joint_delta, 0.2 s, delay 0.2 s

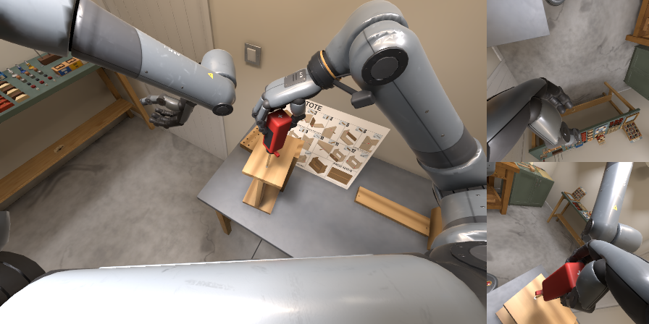R joints 32 53 -12 139 91 -88 -7, 410 -91 461, 1 1 -100, 17 98 2, 35, tips 7 20 122, 26 71 124, 6 72 124, -14 43 56. L joints 116 42 -120 110 94 -99 -17, 509 228 437, 10 99 0, -2 0 100, 40, tips 17 -19 124, 26 -75 125, 6 -75 124, -15 -76 121. Torso joints 921. Base. Head -2 58. Camera 116 -3 782, 53 -2 -84, -4 -100 0

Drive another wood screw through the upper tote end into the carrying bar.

R490500491498488506500485t513543484i498478493m500481493r500499501 L499498500495500500496501t501500500i500501500m500500500r500500500 B500500500
